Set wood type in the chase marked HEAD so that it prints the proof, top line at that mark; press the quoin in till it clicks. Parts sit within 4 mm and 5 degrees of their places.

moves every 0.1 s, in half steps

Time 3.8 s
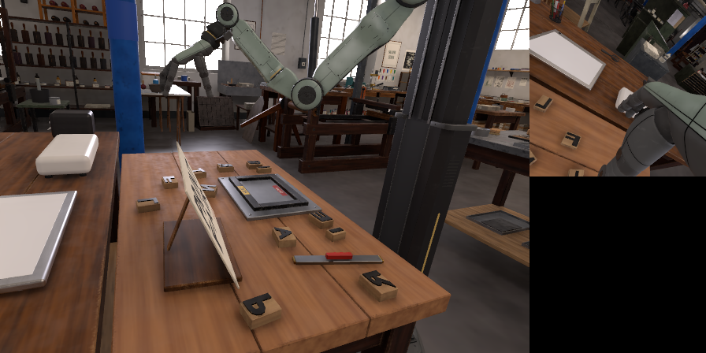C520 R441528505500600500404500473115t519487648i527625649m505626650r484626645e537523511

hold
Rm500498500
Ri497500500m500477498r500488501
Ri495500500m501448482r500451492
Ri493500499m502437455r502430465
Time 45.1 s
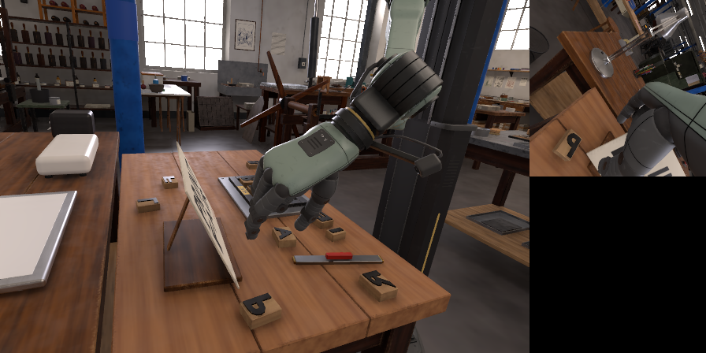C520 R511560352478593529414495450044t520512649i520600650m508552589r487549580e577516436

hold
R500502500
hold
R500502500
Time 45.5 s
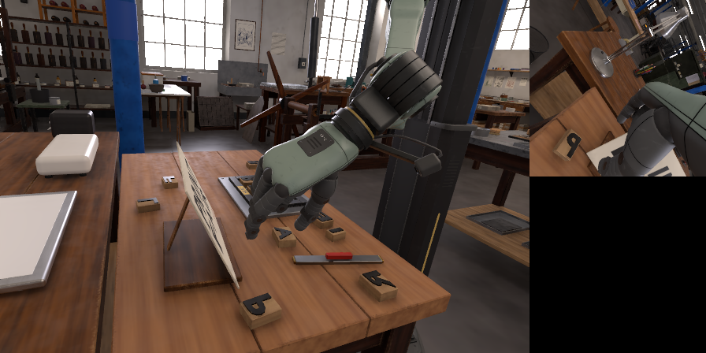C520 R511560352478593529414495450044t520512649i520600650m508552589r487549580e576516436

R500512502e500514502
R500526502e500530502
R500540500e500542502
R498550500e500544502
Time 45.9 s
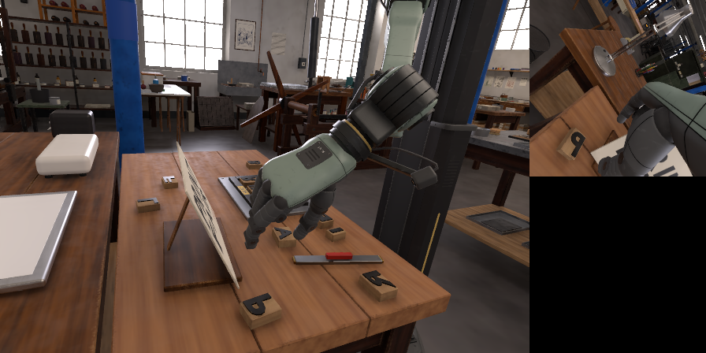C520 R511566353478593529414495450044t520512649i520600650m508552589r487549580e576521436

R500552500e500544502
R500546500e500542502
R500542500e500542502
R500540500e500542502
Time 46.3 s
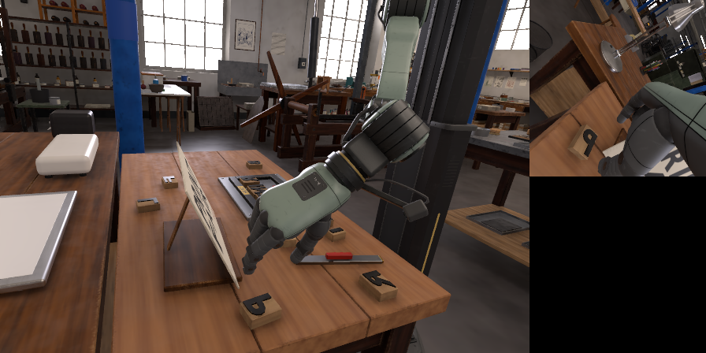C520 R511577352478593529414495450044t520512649i520600650m508552589r487549580e576531436

R500542500e500542502
R500540500e500542502
R500534500e500542500
R500520500e500534500
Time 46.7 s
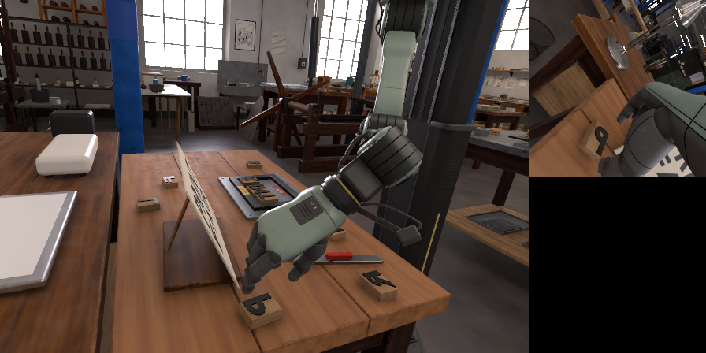C520 R511585352478593529414495450044t520512649i520600650m508552589r487549580e576540436

Re500514500
hold
hold
hold
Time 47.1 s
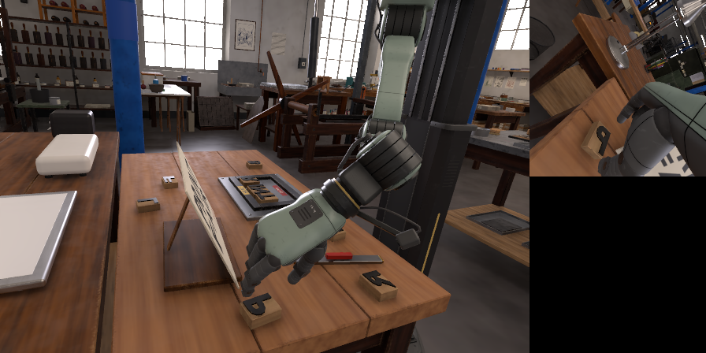C520 R511586352478593529414495450044t520512649i520600650m508552589r487549580e576542436

hold
R496512499500498500500
R494524497
R490534498
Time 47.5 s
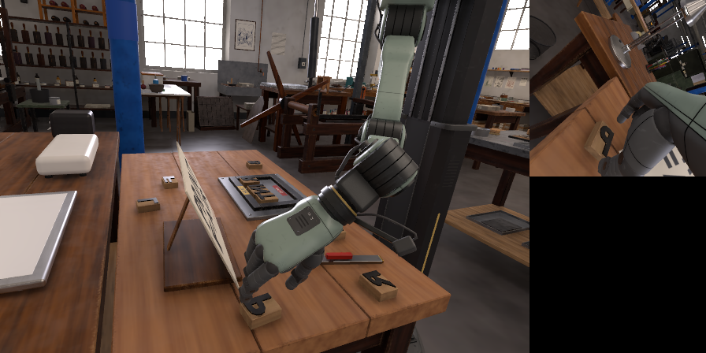C520 R510590352478593529414495449044t520512649i520600650m508552589r487549580e576542436

R488534498
R491532503
R493526505t500503500i500499500
R495518505t500506500i500496500
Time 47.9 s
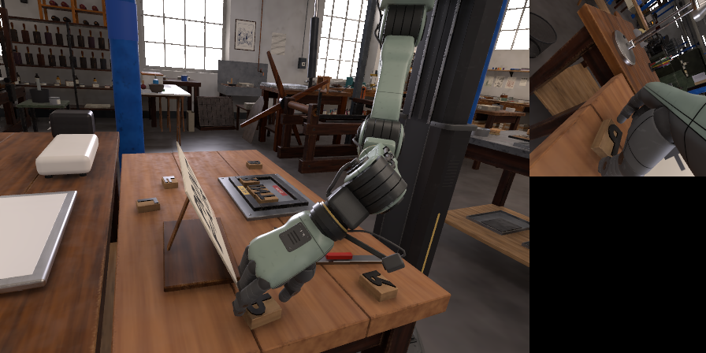C520 R508596353478593529414495449043t520514649i520599650m508552589r487549580e575542436

R497510506
R500504502t500505500i500495500
Rt500504500i500495500
Rt500504500i500495500
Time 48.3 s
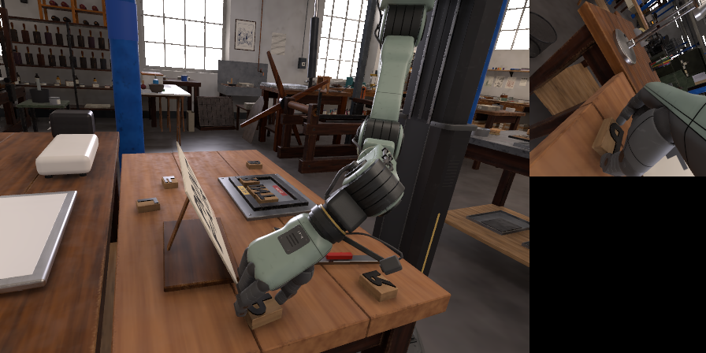C520 R508597353478593529414495449035t520519649i520594650m508552589r487549580e575542436

Rt499500500i500499500
Rt500507499i500493499m500500498r500500499
Rt501515498i501486498m500499496r500500496
R500496502t502519497i502481497
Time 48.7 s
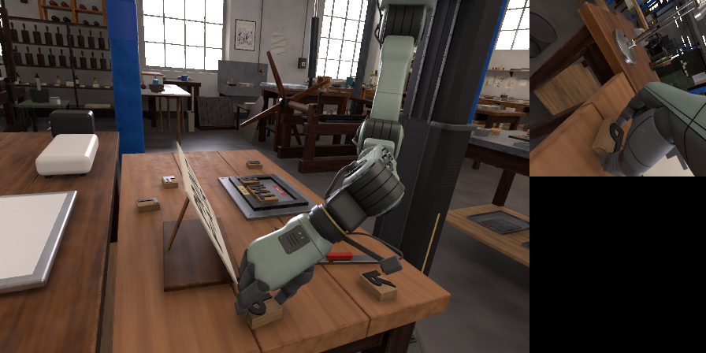C520 R508597353478593529414495449032t519521649i519592650m508552587r487549577e575542436

R499480504m500500496r500500496
R500462510t502520497i503480497m500500496r500500497
R499446530m500500496r500500497
R498438550t501520496m500500496r500501497
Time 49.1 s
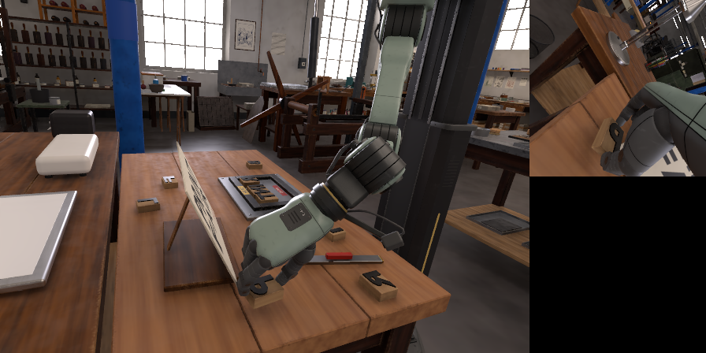C520 R508588357477593528414495449032t520521649i520592650m508552582r487549573e576545439

R497446570500502498500
R494458586m500500496r500501497
R492472598500502498500
R493480606503504496500m500501497r500501497
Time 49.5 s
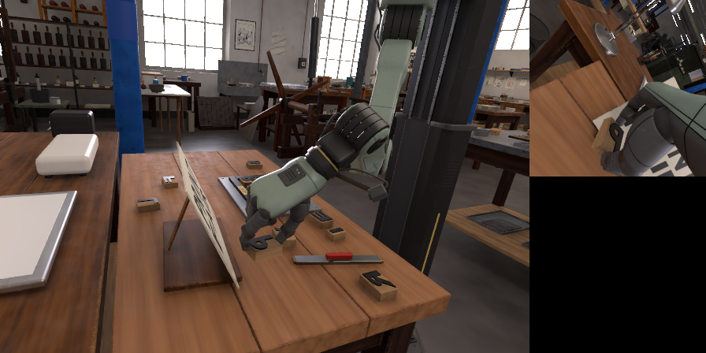C520 R507580374478594527414495450032t520521649i520592650m508552578r487550570e577554451

R493486608
R491492608
R488496610502504498500
R488498610m500501499r500501499
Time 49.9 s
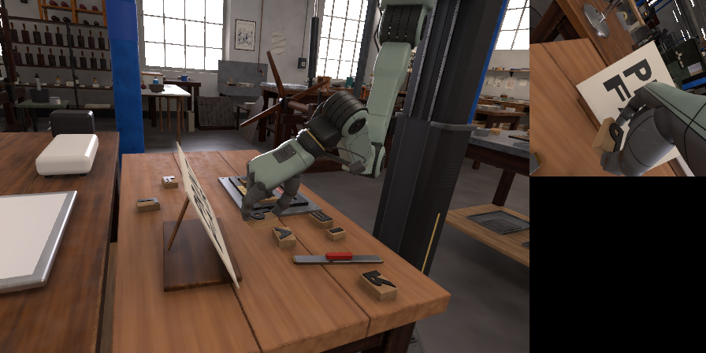C520 R506577401480594528413496452032t520521649i520592650m508553576r487551568e579562467

R488500610502504500500
R486502609502504500500
R485504607502504500500
R485506607
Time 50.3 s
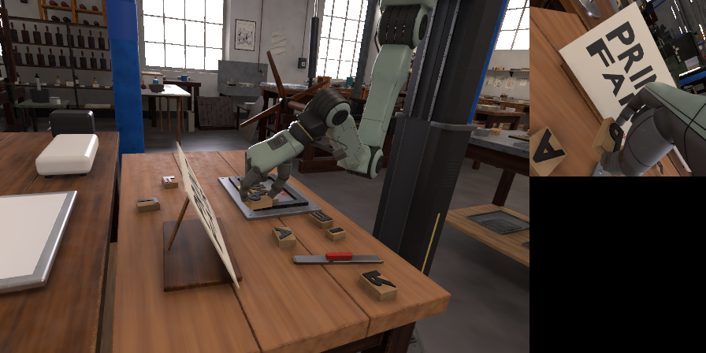C520 R503578425481594528412496454033t520521649i520592650m508554575r487552567e584568482

R483508607502504500500
R483508607
R485508605502504500500
R485508607502504500500
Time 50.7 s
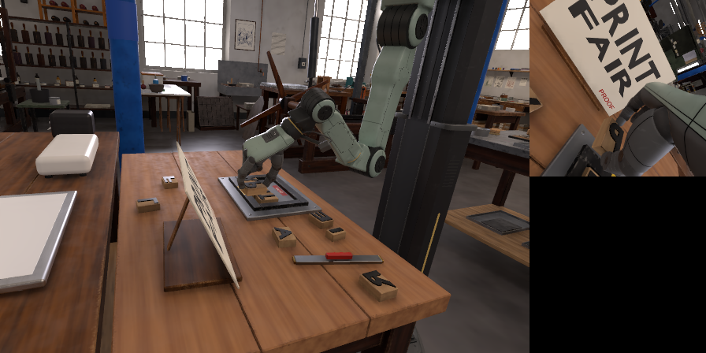C520 R500579449482594529410496456033t520521649i520592650m508554575r487552567e590571495

R483508607502504500500
R483508605502504502500
R483510603502504502500
R483510605
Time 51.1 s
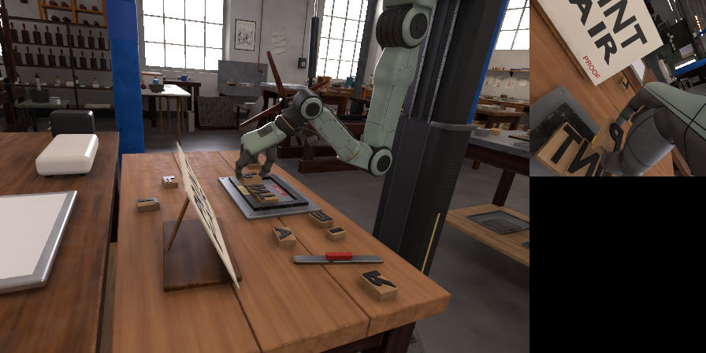C520 R496581472482594530409496458033t520521649i520592650m508554575r487552567e598572502

R481510604502504500500
R481510604502504502500
R483512605502504502500
R484510601
